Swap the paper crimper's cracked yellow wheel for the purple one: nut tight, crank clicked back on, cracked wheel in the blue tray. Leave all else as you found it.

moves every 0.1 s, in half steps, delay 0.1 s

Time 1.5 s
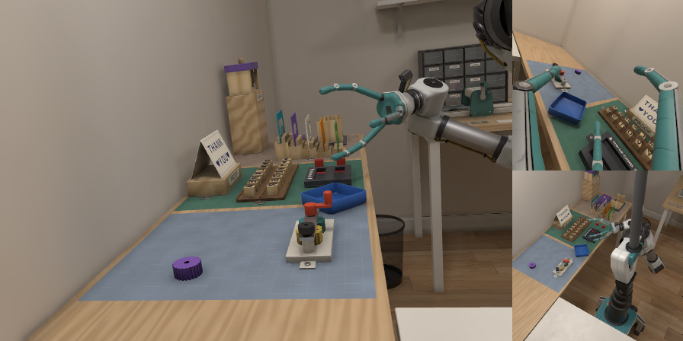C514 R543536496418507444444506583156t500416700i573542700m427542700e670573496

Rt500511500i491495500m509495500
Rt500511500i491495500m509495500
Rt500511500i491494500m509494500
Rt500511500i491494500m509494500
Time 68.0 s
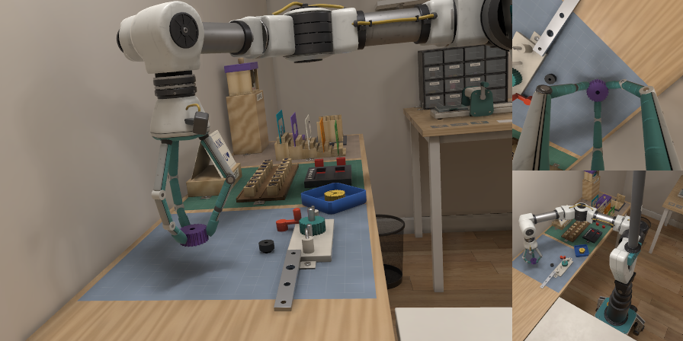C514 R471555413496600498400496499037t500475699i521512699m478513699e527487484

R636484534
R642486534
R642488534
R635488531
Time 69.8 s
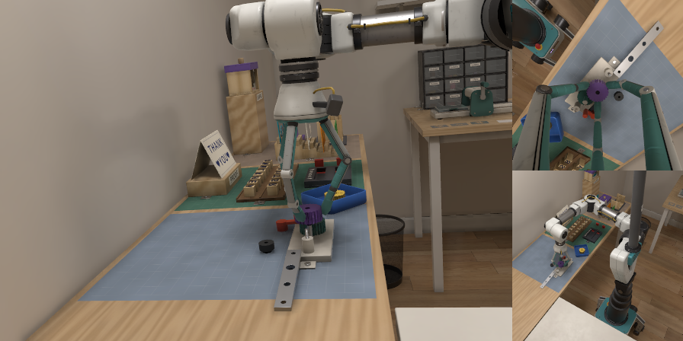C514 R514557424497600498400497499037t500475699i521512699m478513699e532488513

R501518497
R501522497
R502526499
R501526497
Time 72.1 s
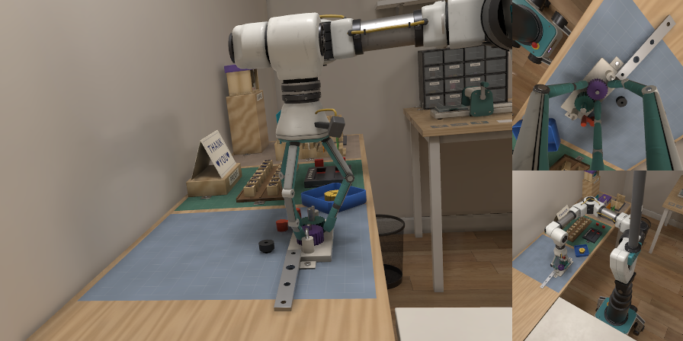C514 R514564424496600499400496499046t500471699i525515700m474515700e532491512

R493438479502506499500
R484456459506510498500
R469480426508514497500
R457498396509516495500
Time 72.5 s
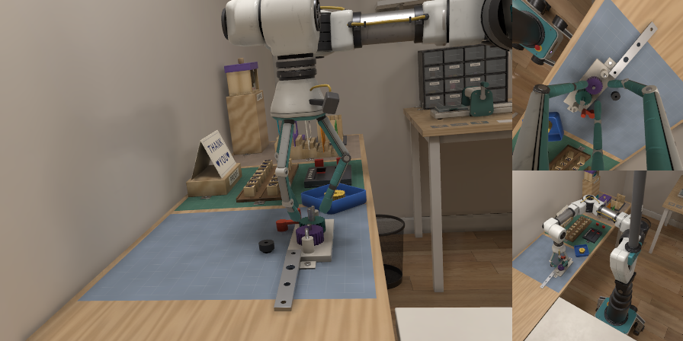C514 R513555421497600501400497503046t500471699i525515700m474515700e531486509

R449506380509518495500t500500501
R448512378509518497500
R457520398509516497500
R470528424508514499500
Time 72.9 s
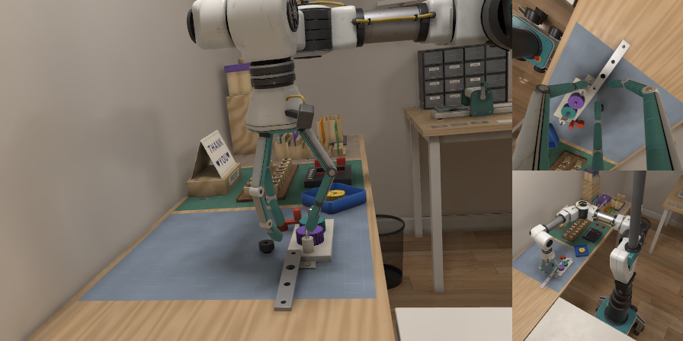C514 R505556403501600506401500512046t500471700i525515700m474515700e527486488

R483532455504510501500
R492530477
R497520492
hold
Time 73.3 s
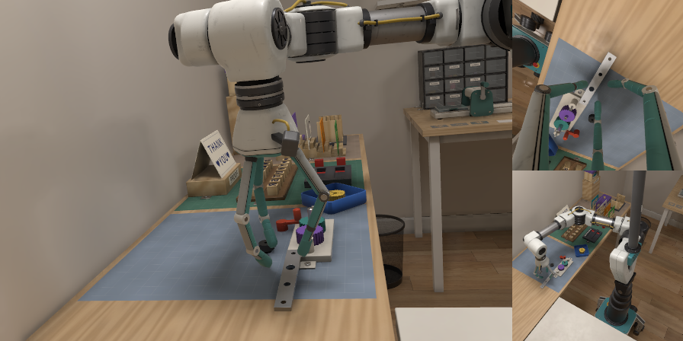C514 R502561396501600509402500517046t500471700i525515700m474515700e527487475

R502502499500500500500
hold
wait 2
R504508499
R503518497
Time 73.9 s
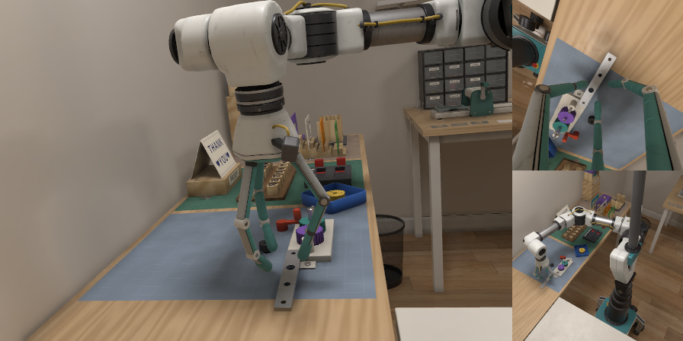C514 R502562396501600509402500517046t500471700i525515700m474515700e527488475

R503532497
R503538497t500504500i497498500m502498500
R504536499t500506500i496497500m504497500
R504528499t500506500i496497500m504497500
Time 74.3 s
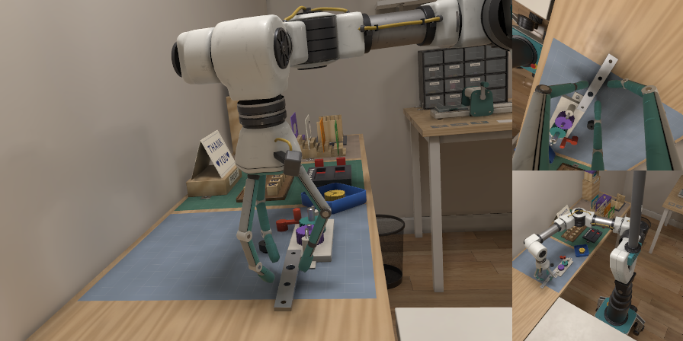C514 R502567396501600509402500517042t500473700i524514700m475514699e527490474

R502518499t500506500i496497500m504498500
Rt500506500i495498500m504498500
Rt500502500i495498500m504498500
Ri501500500m504497500
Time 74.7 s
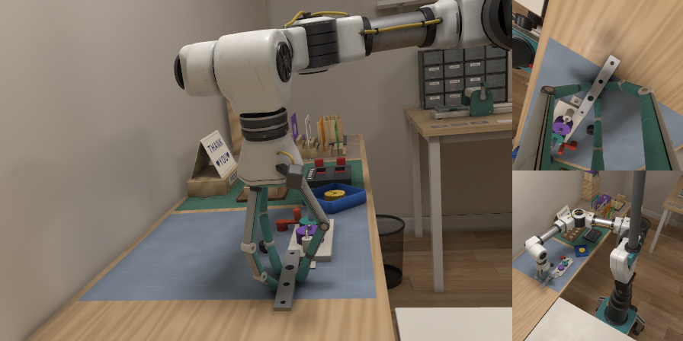C514 R502570396501600509402500517031t500480700i519512700m480512700e527492474

Ri502500500m504497500
Rt500501499m505496500
Rm505496500
Rm505496499
Rt500506499i495497499m504496498
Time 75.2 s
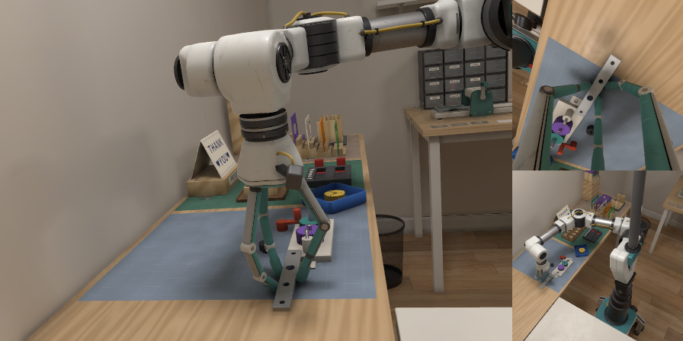C514 R502570396501600509402500517029t500478700i520512700m485510700e527492474

Rt500510497i490494497m508494496
Ri491494497m506494497
Rt500510497i495495498m506493497
R502492499t500508498i499495499m504491498
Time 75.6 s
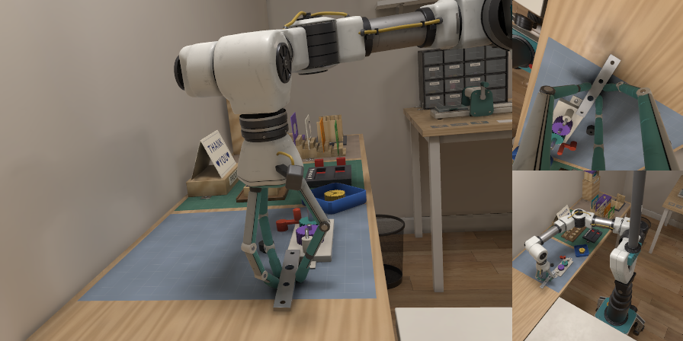C514 R502570396501600509402500517023t500480699i514510698m488510699e527492474

R502484499
R502468499
R502452499i495495498m506494497
R504438507
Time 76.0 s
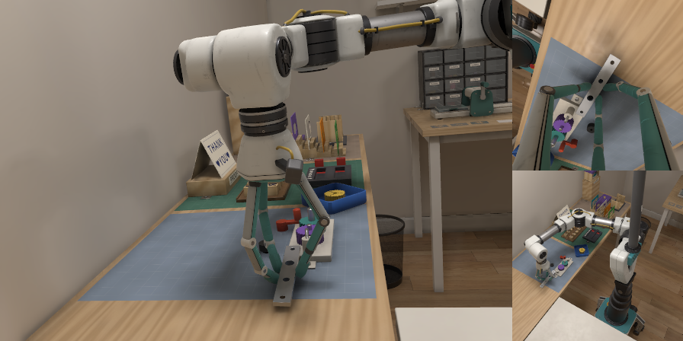C514 R502568396501600509402500517023t500479700i514510698m488510699e527492474

R510434522498500501500
R518442549496500499500
R529456579494500500500t500509498i497496499m503493499
R538472606492500501500
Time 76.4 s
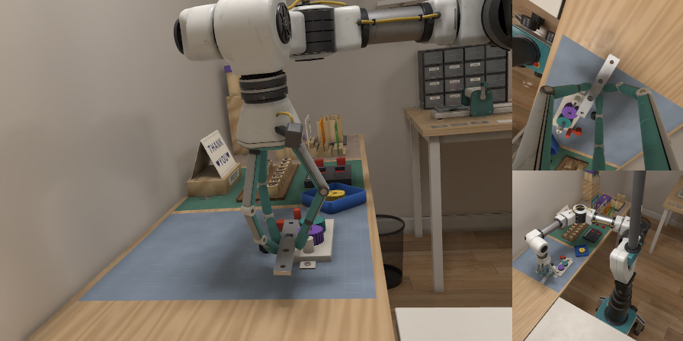C514 R504558400501600508402500517021t500479700i513510698m490510698e527487478

R543478621492500501500
R545482620492502501500i498495499m503492498
R541484611494500500500
R534490590496500499500
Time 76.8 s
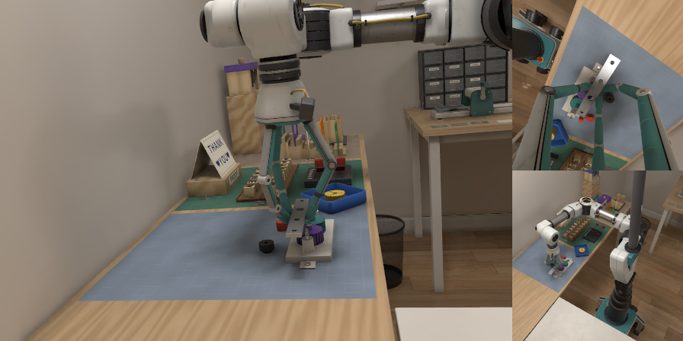C514 R510555418500600503402500518021t500479700i513510698m489510699e529486500

R527500567496500499500i497495499m505494498
R518510542
R511518521
R505518509
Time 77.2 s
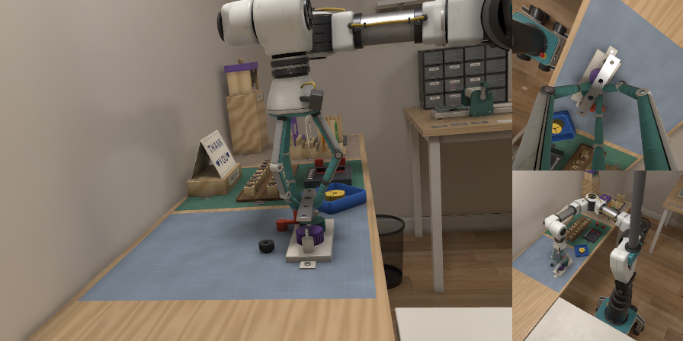C514 R513555429500600500402500518021t500479700i512510698m490510699e533487515

hold
hold
hold
hold
R501500497499502496500m503492498
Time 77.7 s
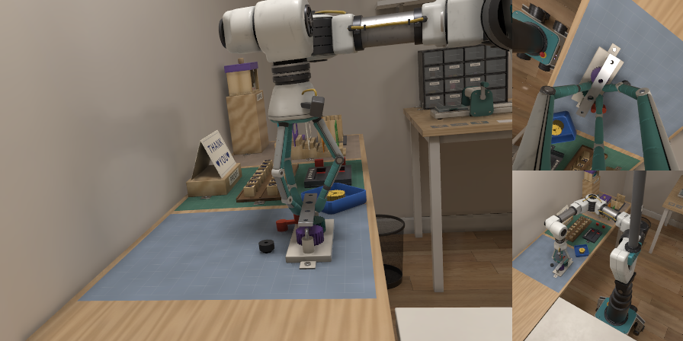C514 R514557430500600500402500518021t500479700i512510698m490510699e534488516

R500502500497504492500
R500508500
R502514499
R501520497
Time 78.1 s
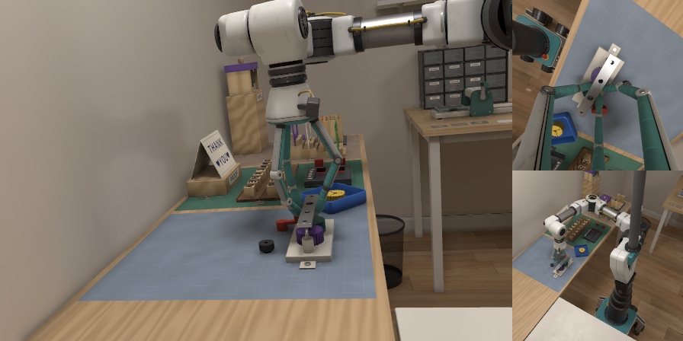C514 R514558430503600499402504519021t500479700i512510698m490510699e534489516

R501522497
R501522497
R501520497
R502514499
